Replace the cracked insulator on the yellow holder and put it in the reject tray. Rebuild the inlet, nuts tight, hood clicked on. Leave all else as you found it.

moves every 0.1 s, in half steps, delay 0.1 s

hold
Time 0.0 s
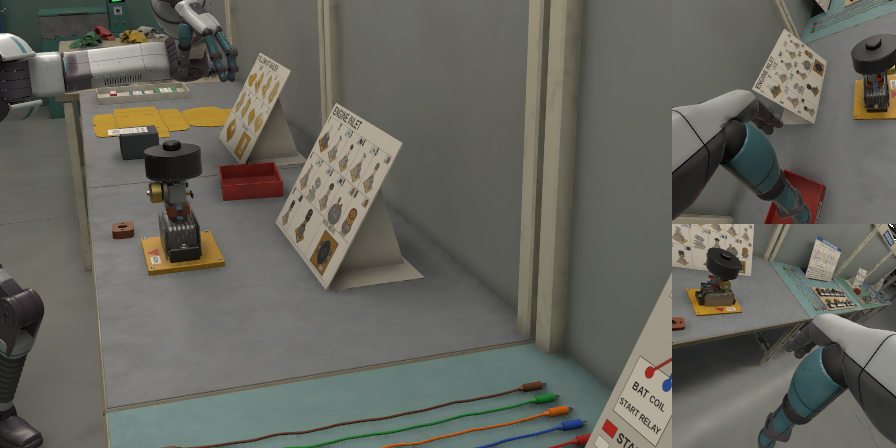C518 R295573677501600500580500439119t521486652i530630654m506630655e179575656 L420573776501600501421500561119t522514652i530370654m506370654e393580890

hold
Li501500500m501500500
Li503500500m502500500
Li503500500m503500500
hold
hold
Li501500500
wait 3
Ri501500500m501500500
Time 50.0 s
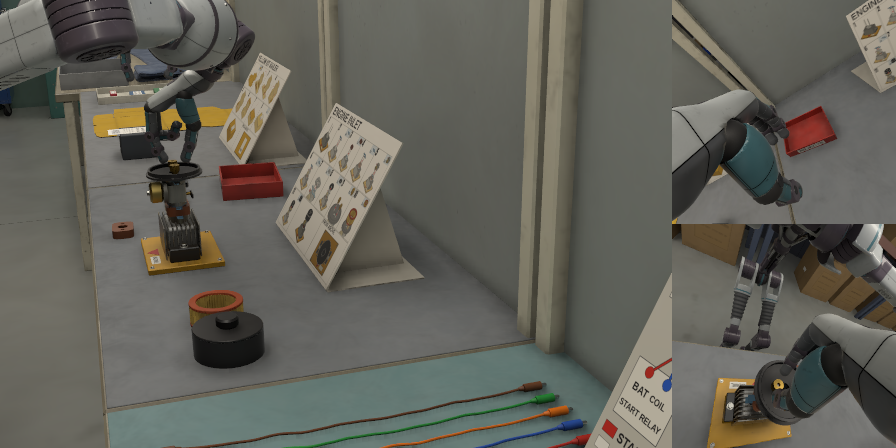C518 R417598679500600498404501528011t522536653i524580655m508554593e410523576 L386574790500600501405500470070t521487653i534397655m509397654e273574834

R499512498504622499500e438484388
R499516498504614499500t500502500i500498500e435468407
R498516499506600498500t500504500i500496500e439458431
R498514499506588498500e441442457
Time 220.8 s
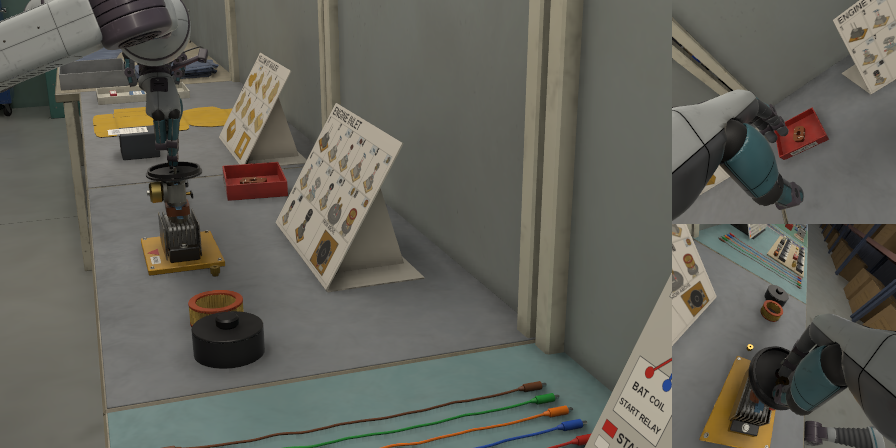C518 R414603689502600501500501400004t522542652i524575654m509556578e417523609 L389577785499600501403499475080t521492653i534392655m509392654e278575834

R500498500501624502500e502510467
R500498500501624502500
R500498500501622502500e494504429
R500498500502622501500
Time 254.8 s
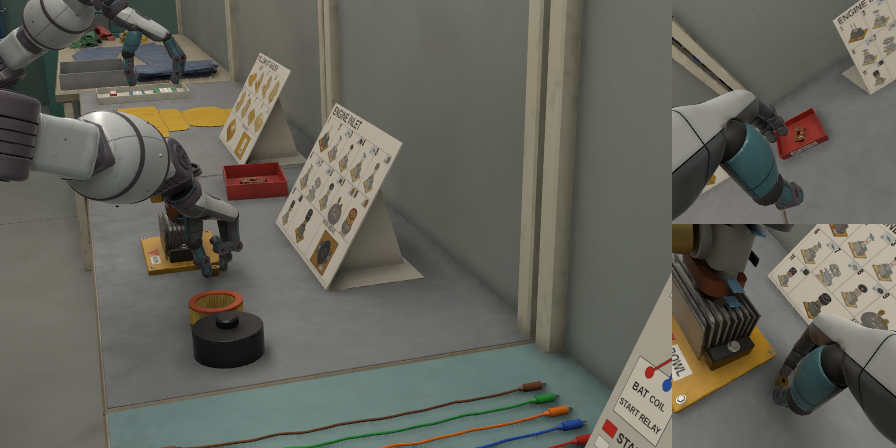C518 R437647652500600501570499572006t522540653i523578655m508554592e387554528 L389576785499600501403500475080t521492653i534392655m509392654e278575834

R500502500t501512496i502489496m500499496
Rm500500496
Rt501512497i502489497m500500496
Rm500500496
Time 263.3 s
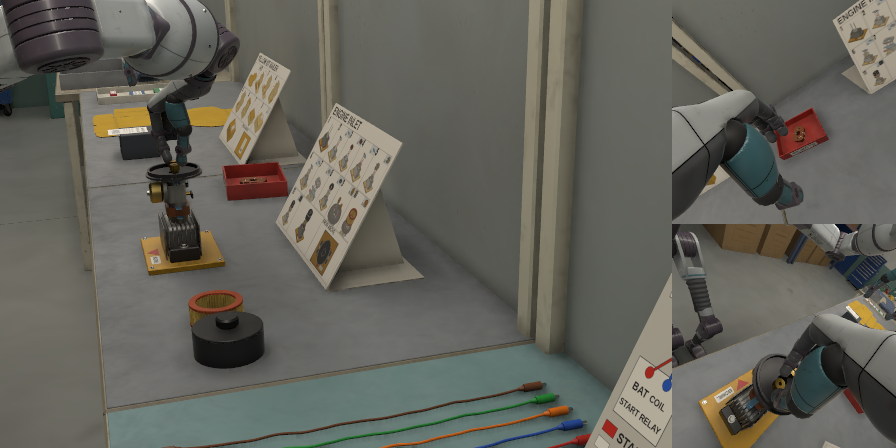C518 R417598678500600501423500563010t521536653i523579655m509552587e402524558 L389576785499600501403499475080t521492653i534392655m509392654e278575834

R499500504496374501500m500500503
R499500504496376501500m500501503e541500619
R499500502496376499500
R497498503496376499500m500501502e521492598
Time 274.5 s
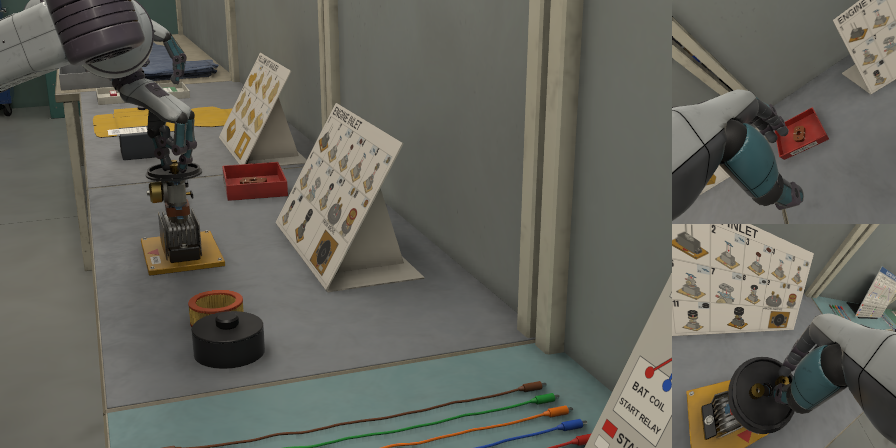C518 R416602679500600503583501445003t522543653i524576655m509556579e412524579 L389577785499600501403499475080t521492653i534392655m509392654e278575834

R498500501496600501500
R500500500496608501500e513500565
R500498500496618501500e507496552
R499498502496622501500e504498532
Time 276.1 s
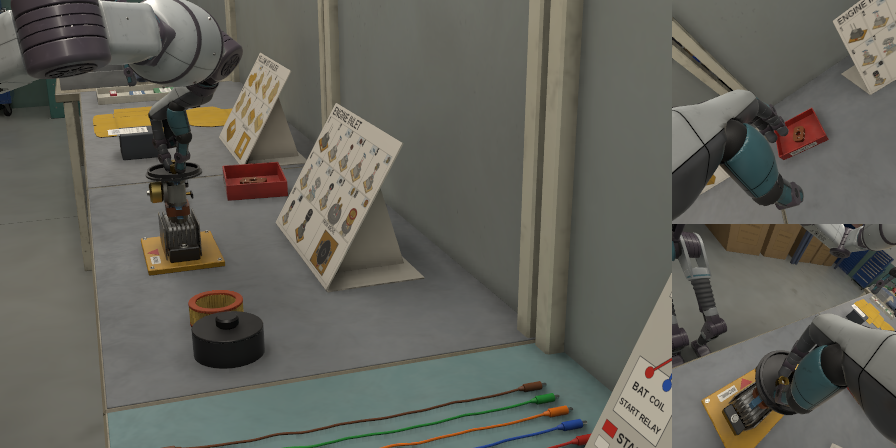C518 R417602678499600498436501577003t521542653i524575655m509556579e405527561 L389576785499600501403500475080t521492653i534392655m509392654e278575834

R499500498503588497500t501500500i500501500e442450445
R499500498503578497500t500499500
R498500499503552497500i500501500
Rt500499500
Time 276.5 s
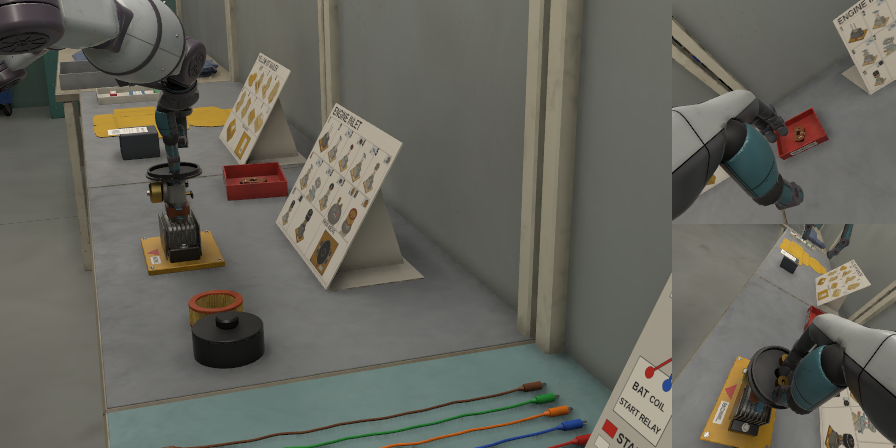C518 R417602678498600500493500600006t521540653i524577655m509556579e393516550 L389576785499600501403500475080t521492653i534392655m509392654e278576834

Rt501498500i500502500
Rt501497500i500503500
R500500500
Rt500497500i500501500
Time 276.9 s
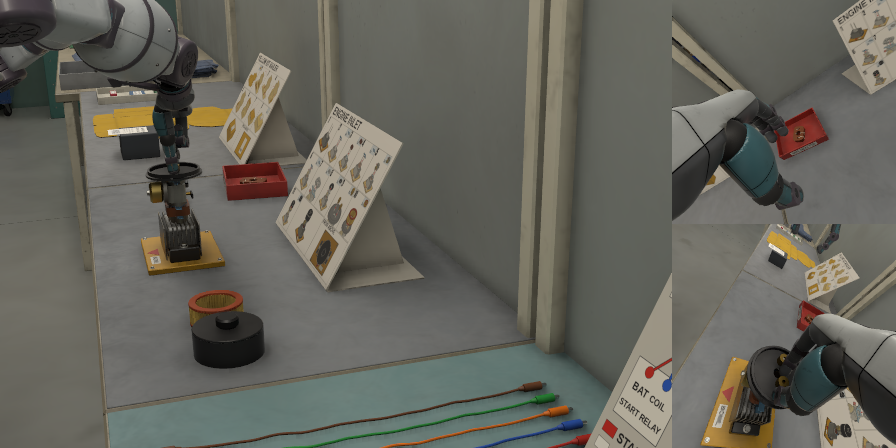C518 R417602678499600501497499600009t522539653i524579655m509556579e391513549 L389577785499600501403499475080t521492653i534392655m509392654e278576834

R500498500500488500500
R500494500500458500500
R502488499500430500500e542558518
R504486501500414500500m500499505e550548541
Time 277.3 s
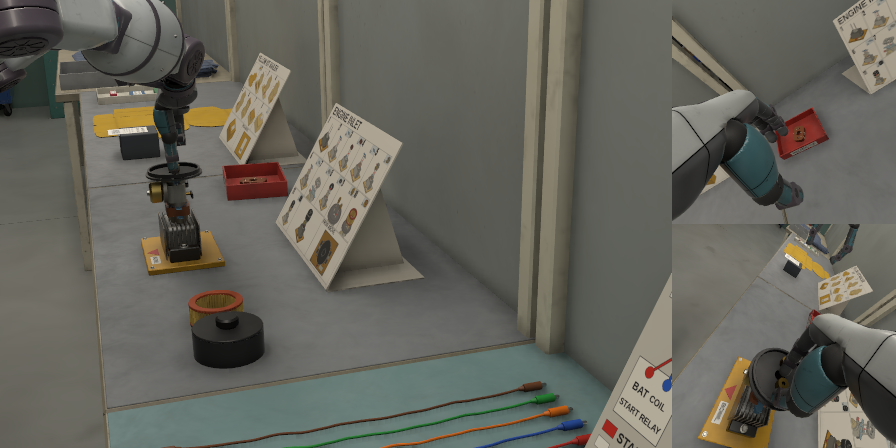C518 R416601678500600500477500597011t522536653i524580655m509556579e393517549 L389576785499600501403500475080t521492653i534392655m509392654e278576834

R503482503499398502500i499500500m500498508
R501482504499386502500m500498509
R500488506499380502500m500500507e561516608
R499496504498378501500m500501506e556508620
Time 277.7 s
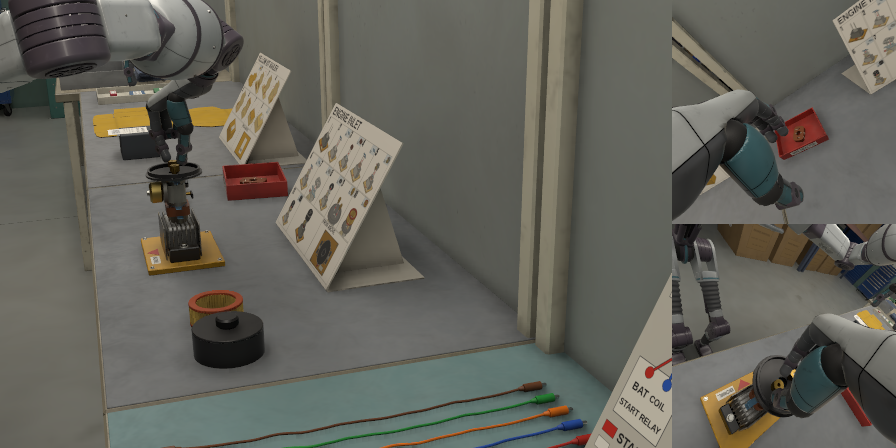C518 R417597678500600501417499556010t522536653i523580655m509553587e404526560 L389576785499600501403499475080t521492653i534392655m509392654e278575834

R499500504496376501500m500500503
R499500502496374501500m500501503e539502618
R499500502496374499500
R497498503496376499500e518488593
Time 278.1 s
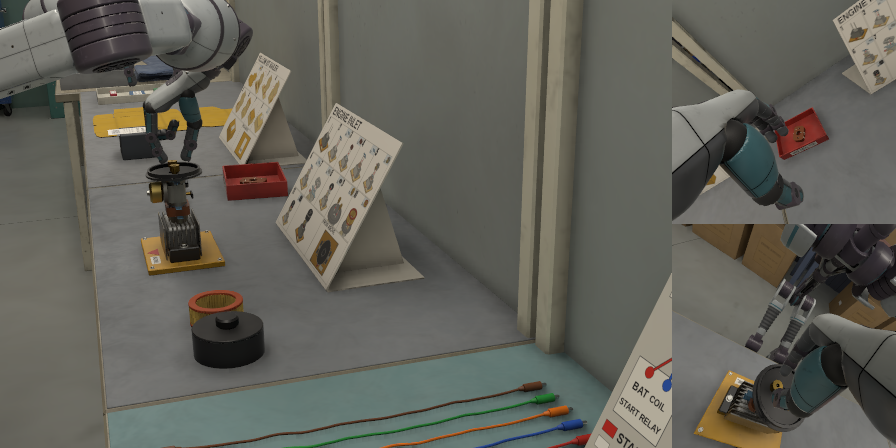C518 R417598679499600501405500470011t522536653i523580655m509554592e414528582 L389577785499600501403499475080t521492653i534392655m509392654e278575834

R497498503495376497500
R497498503497376497500e506488554
R498500501497376497500e495468536
R498498499497376497500e489460513
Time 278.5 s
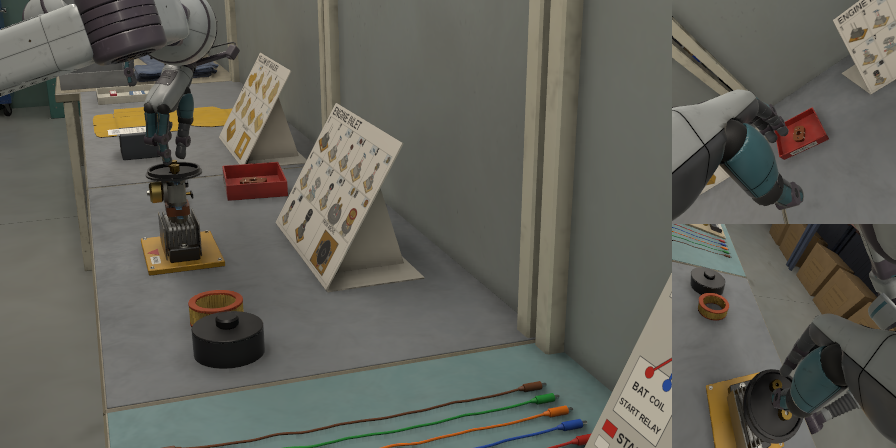C518 R416598679499600501463501407011t522536653i523580655m509555593e417527596 L389577785499600501403499475080t521492653i534392655m509392654e278575834

R498496499498374499500e487468491
R498498499499374498500
R499500498499376498500e486492438
R499500496501378498500
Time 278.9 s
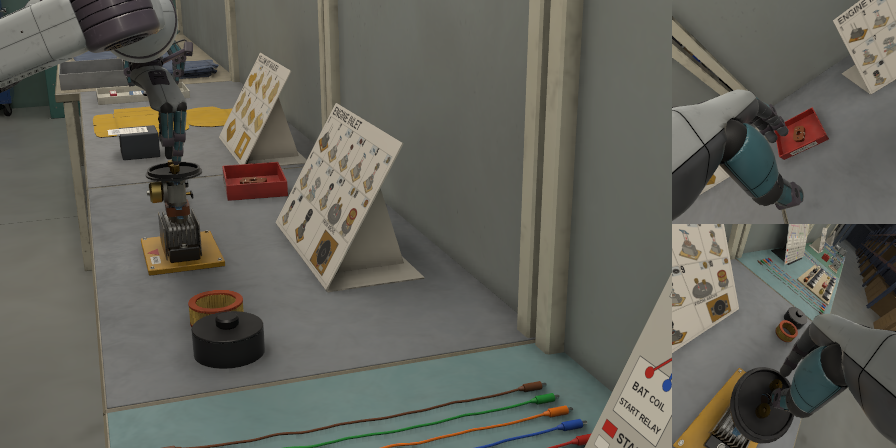C518 R416597679499600500550500414011t522536653i523580655m509555593e415522594 L389577785499600501403500475080t521492653i534392655m509392654e278575834

R499498496501378498500e472506393
R499498496504380499500
R499500498504386499500e459532364
R499502498504390499500
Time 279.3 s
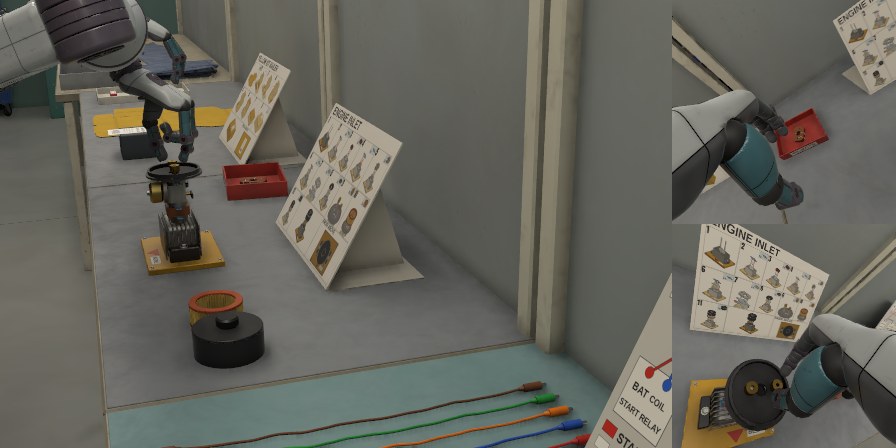C518 R416597678499600499598500482011t522536653i523580655m509555593e410523574 L389576785499600501403500475080t521492653i534392655m509392654e278575834

R499506498504396499500
R501512498504402501500e449550389
R504516499504408501500t499502500i500498500e449528408
R502514499504418501500t500504500i501495500e458518432
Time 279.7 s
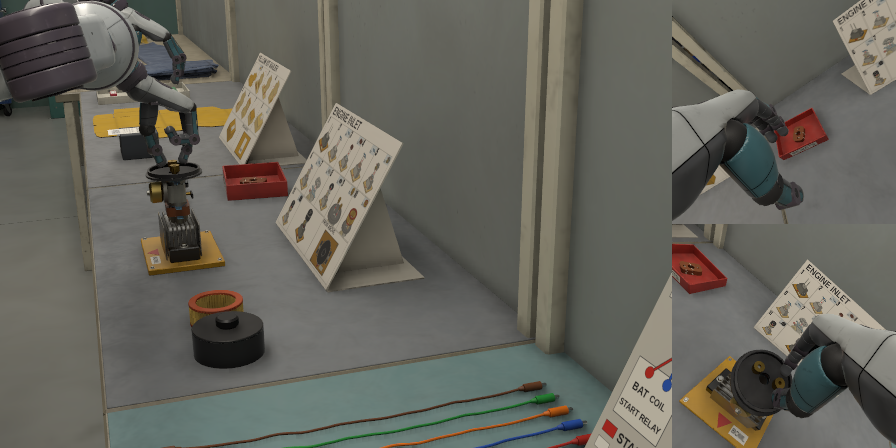C518 R416599678500600499585501553011t522536653i523580655m509555593e401533551 L389576785499600501403500475080t521492653i534392655m509392654e278575834

R500512500504426501500t500504500e470518454
R501514502505428503500t500501500i500499500e481526466
R502510501505446503500t500502499i500495498m500500499e490524478
R504506499504474501500t500506498i501491497m500499496e495514489
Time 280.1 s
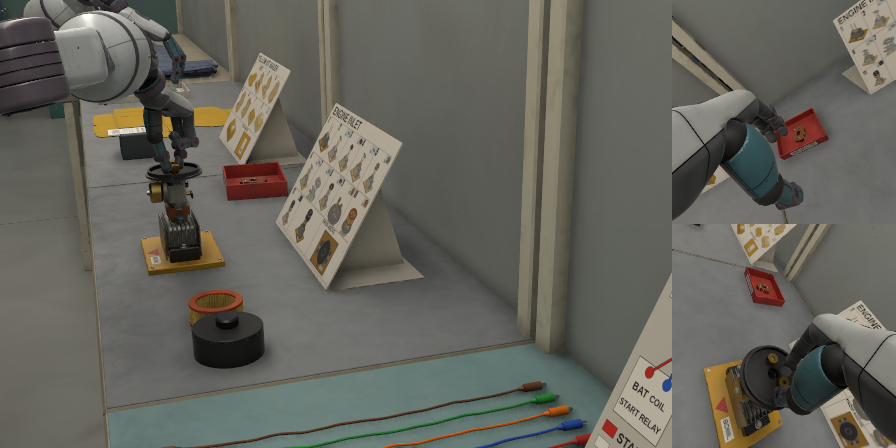C518 R416602678500600500546500589007t522539653i524577655m509555593e394536541 L389577785499600501403500475080t521492653i534392655m509392654e278575834

Rt501512497i502487496
Rm500500496
Ri502487496m500500496
R499500498500518500500m500500496e502508501
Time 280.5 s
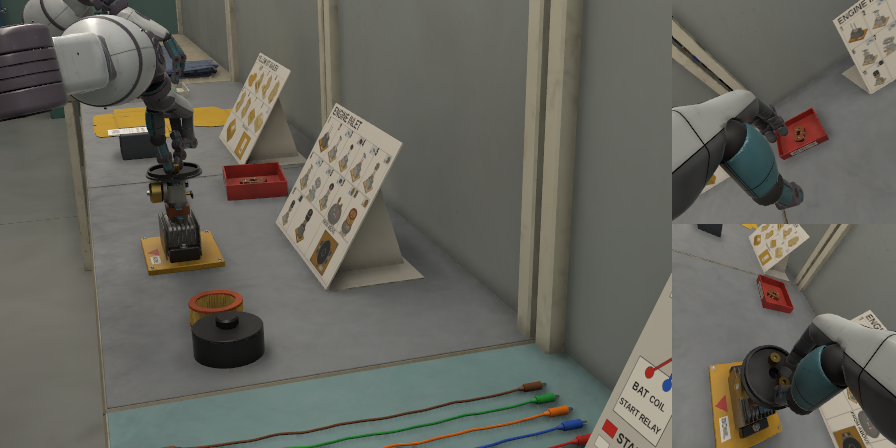C518 R417602678500600501541499591003t522542653i524575654m509554588e394538539 L389577785499600501403500475080t521492653i534392655m509392654e278575834

R499500498498546501500m500500496
R498500499498566501500m500500496
R498500501500576500500e522476538
R498500499499582498500m500500496
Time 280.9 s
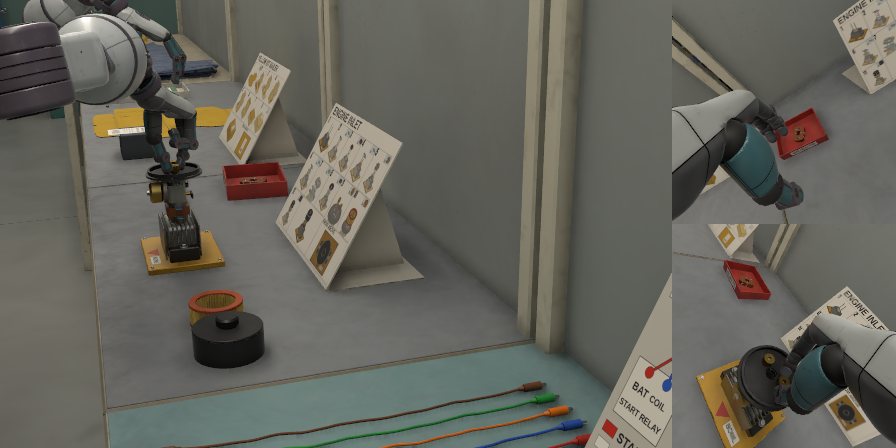C518 R416602678499600501569500572003t521542652i524576654m509554583e396537542 L389577785499600501403499475080t521492653i534392655m509392654e278575834

R498500499498586499500e540460576
R498500501498592499500
R498500501498600499500m500501498e549452619
R498500501495606497500
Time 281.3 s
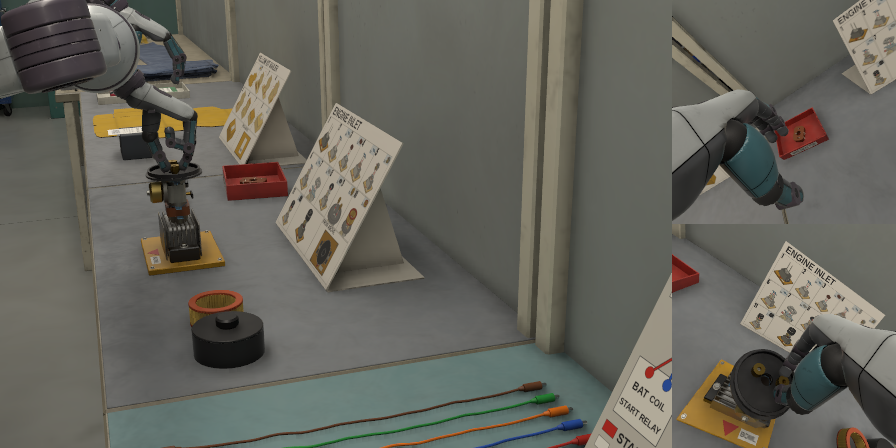C518 R416603678499600502599501517003t521542653i524576654m509555580e403531555 L389577785499600501403499475080t521492653i534392655m509392654e278575834

R498498501495612497500e545462643
R498498501496616499500
R498498501496610499500e536508615
R498498501494600500500
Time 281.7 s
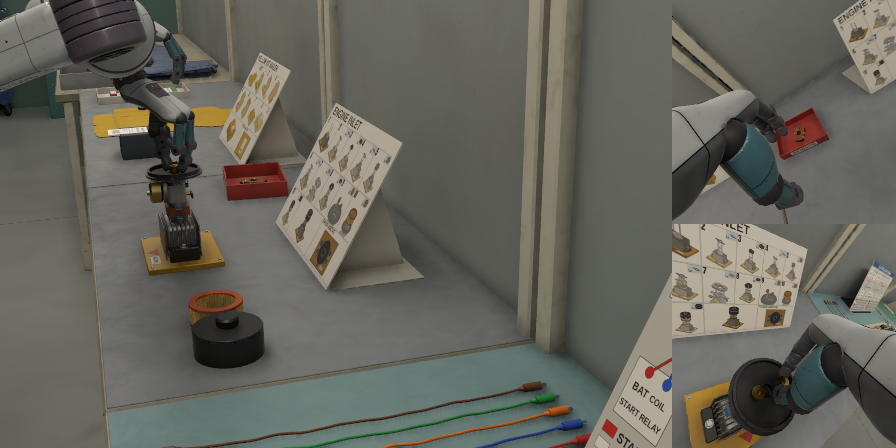C518 R416603679500600503580501440004t522542653i524575654m509556579e412525581 L389577785499600501403499475080t521492653i534392655m509392654e278575834

R498498501494602502500e519508580
R499498502496612501500e511496565
R499498502498620501500e506496546
R499498502498622501500
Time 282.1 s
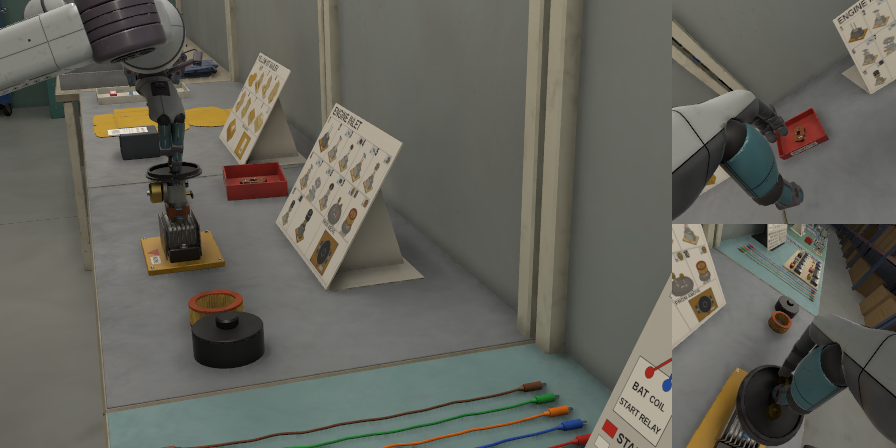C518 R416603679501600501515501401004t522541653i524575654m509555578e416527596 L389576785499600501403499475080t521492653i534392655m509392654e278575834

R501498502498622501500e502508501
R501500502499622502500
R501498502501624502500e495506456
R500500500502624501500
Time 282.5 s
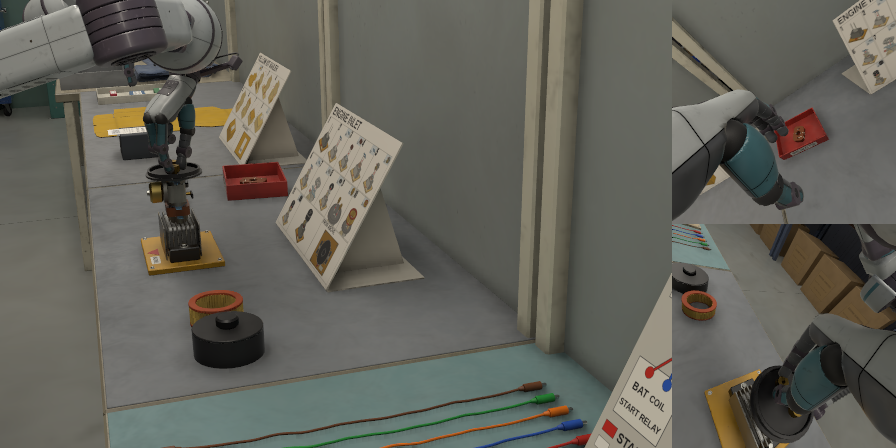C518 R416603679501600499433500426004t522541653i524575654m509555578e417528597 L389577785499600501403500475080t521492653i534392655m509392654e278575834

R502500499502624501500
R502500499502624501500e475504403
R502500499502622501500
R502498499504622499500
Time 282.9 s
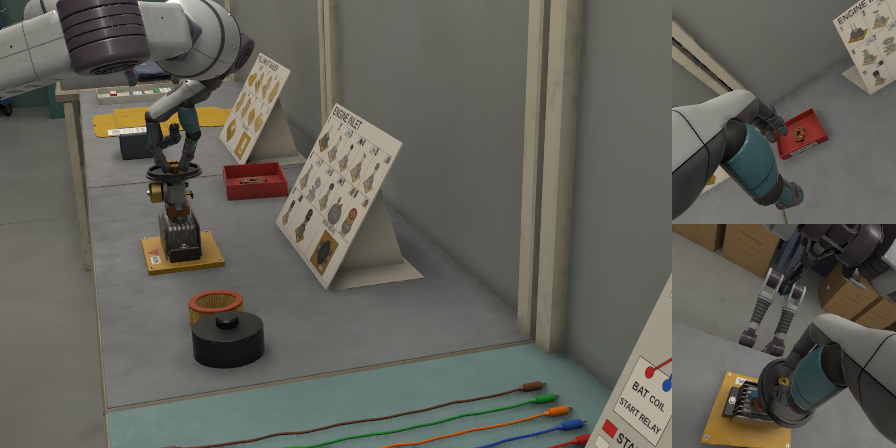C518 R417603679500600498400500507004t522541653i524575654m509555578e414529581 L389577785499600501403500475080t521492653i534392655m509392654e278575834

R501498498504622499500e447492382
R501500498504618499500
R499500498506610498500t501507498i501492498e437470407
R499500498505596497500t501502500i500498500
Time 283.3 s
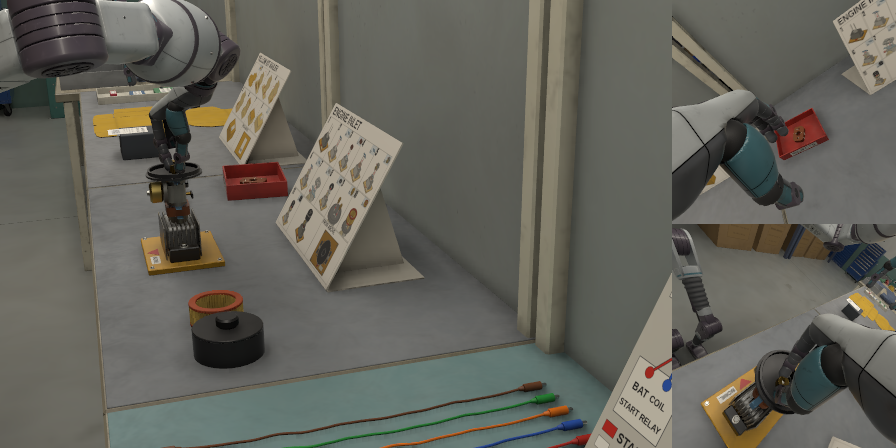C518 R417603679498600497441501580004t521541653i524575654m509555578e404526559 L389576785499600501403500475080t521492653i534392655m509392654e278575834

R499498498505584497500t501500500i500501500
R499498498503572497500t501499500
R499500498503544497500i500501500
Rt500499500e484478496
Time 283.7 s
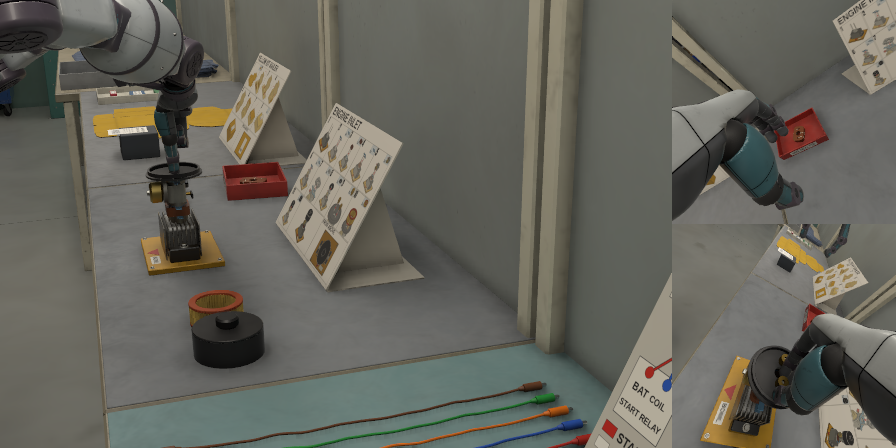C518 R417602678498600500494500600006t522540653i524577655m509555578e393515549 L389576785499600501403500475080t521492653i534392655m509392654e278575834

R500500500t500498500i500501500
R500500500i500501499
R500500500500492500500
R500494500500464500500
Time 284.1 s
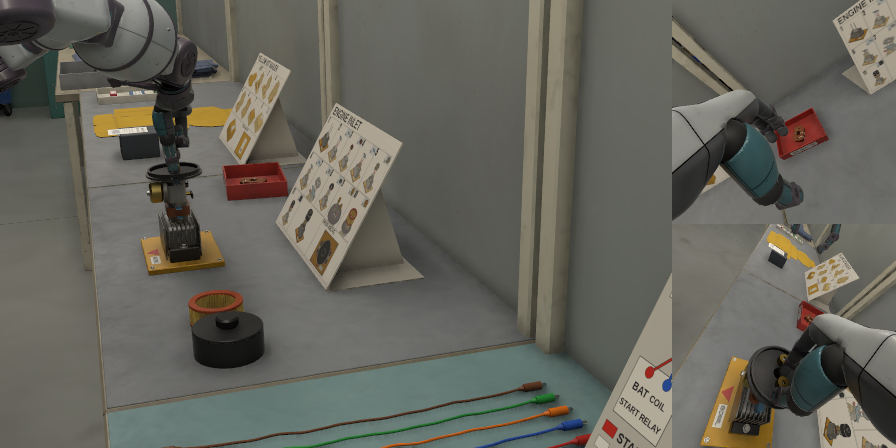C518 R417602678499600501496499600008t522539653i524578654m509555578e391513549 L389577785499600501403499475080t521492653i534392655m509392654e278575834

R502488499500434500500
R504486501500416500500t500498500i500500501m500499504
R503484503499402502500i500501501m500499508e557540562
R501482504499388502500m500498509e562526589
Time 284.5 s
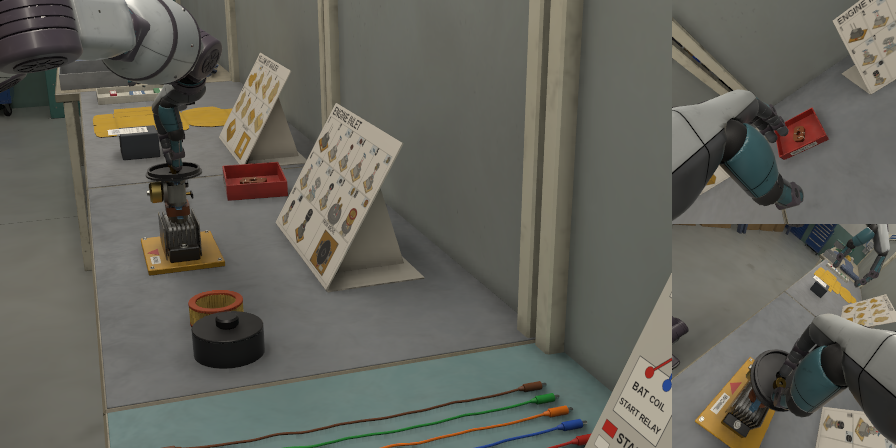C518 R417600678500600500451500587009t522537653i524579655m509555581e397523551 L389576785499600501403500475080t521492653i534392655m509392654e278575834

R500486506499380502500m500500506e563518610
R499494504498376501500m499502505e558510621
R499498504496376501500m499501504
R499500502496376501500
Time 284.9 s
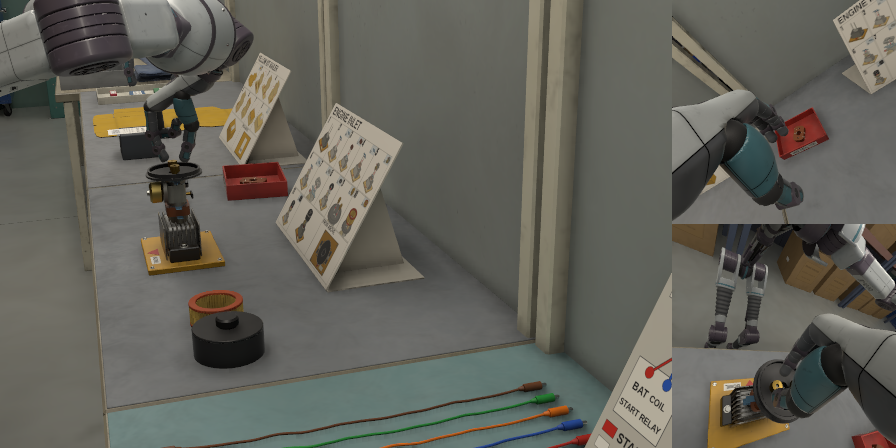C518 R417597679500600501402500519011t522536653i524579655m509555589e409527570 L389577785499600501403499475080t521492653i534392655m509392654e278575834

R499500502496376499500i499501500m500500502e529498606
R499500502496374499500m500500502e519486596
R497498503496374499500
R497498503496376499500e507490560
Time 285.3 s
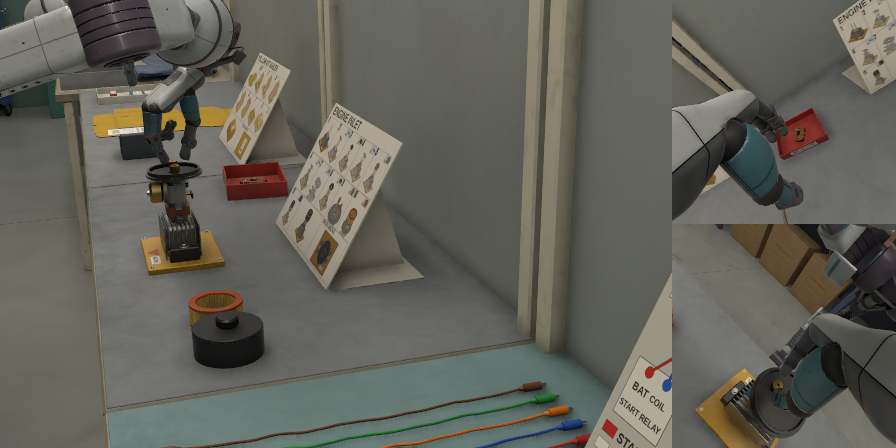C518 R417598679499600501424500435011t522536653i523580655m508555593e416528590 L389577785499600501403499475080t521492653i534392655m509392654e278575834

R498498501497376497500e497474538
R498498499499376496500e488458518
R496498499499376496500
R498498499499376498500e488482470
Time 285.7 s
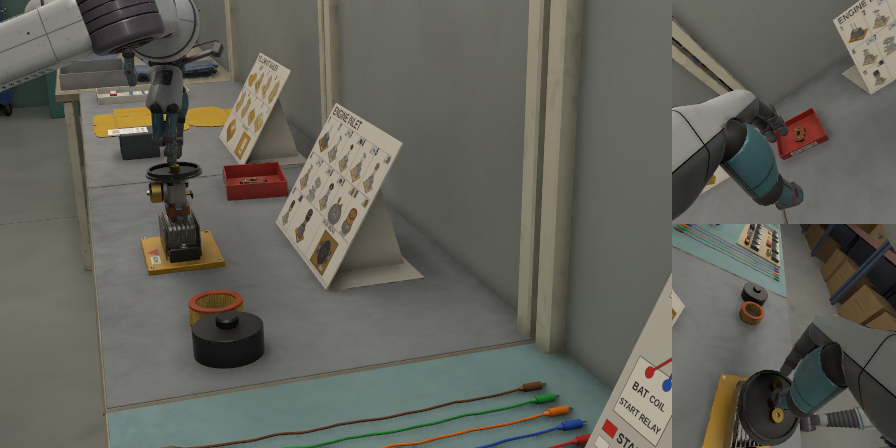C518 R416598679500600501503501400011t522536653i523580655m508555593e416523598 L389577785499600501403499475080t521492653i534392655m509392654e278575834

R499500498499374498500
R499498496499376498500e481494418
R499500496501378498500
R499498496504380499500e466516375
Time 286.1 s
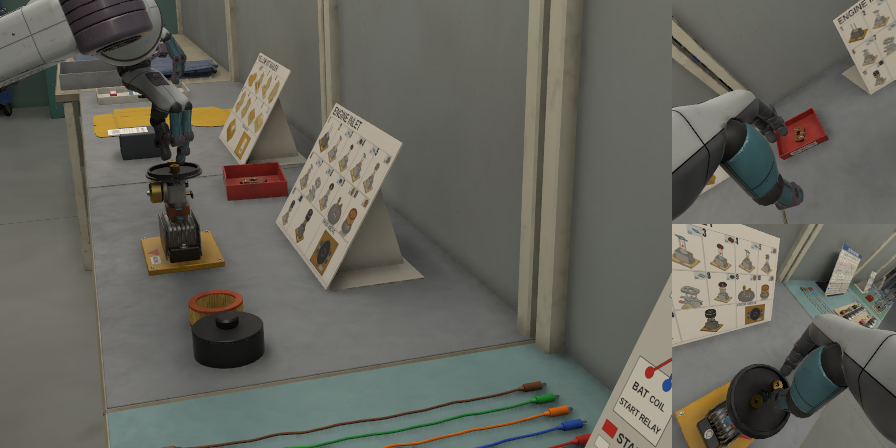C518 R416598679499600499580500440011t522536653i523580655m508555593e413522587 L389577785499600501403500475080t521492653i534392655m509392654e278575834

R499500496504384499500
R499500498504388499500e452540364
R499506498504394499500
R501510498504402499500
